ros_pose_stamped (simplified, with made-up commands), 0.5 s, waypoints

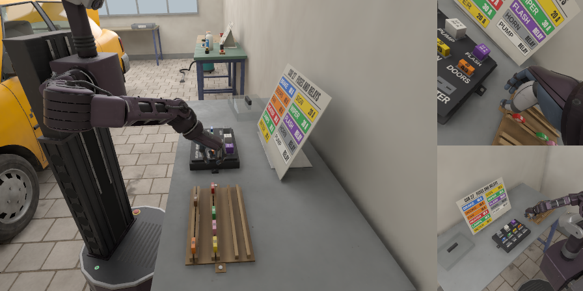R 511 -120 77, 1 -1 -100, 95 31 0, 20, tips 12 23 104, 20 56 106, 5 56 106, -9 34 55, -18 33 49. Base. Camera 698 -755 526, -22 83 -51, 97 24 -2
pose: {position: {x: 0.5106, y: -0.1201, z: 0.0770}, orientation: {x: 0.588, y: 0.809, z: -0.002, w: 0.006}}
gripper: {position: 0.0203}
thumb: {thumb_x: 0.0124, thumb_y: 0.0228, thumb_z: 0.1042}
index: {index_x: 0.0199, index_y: 0.0559, index_z: 0.1056}
middle: {middle_x: 0.0051, middle_y: 0.0556, middle_z: 0.1056}
ring: {ring_x: -0.0086, ring_y: 0.0342, ring_z: 0.0550}
little: {little_x: -0.0183, little_y: 0.0334, little_z: 0.0487}
base: {forward: 0.0000, left: 0.0000, turn_left: 0.000}

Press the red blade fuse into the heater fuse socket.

pose: {position: {x: 0.5299, y: -0.1943, z: 0.0593}, orientation: {x: 0.598, y: 0.802, z: -0.001, w: 0.002}}
gripper: {position: 0.0204}
thumb: {thumb_x: 0.0125, thumb_y: 0.0227, thumb_z: 0.1043}
index: {index_x: 0.0197, index_y: 0.0556, index_z: 0.1052}
middle: {middle_x: 0.0051, middle_y: 0.0555, middle_z: 0.1051}
ring: {ring_x: -0.0086, ring_y: 0.0343, ring_z: 0.0551}
little: {little_x: -0.0176, little_y: 0.0335, little_z: 0.0486}
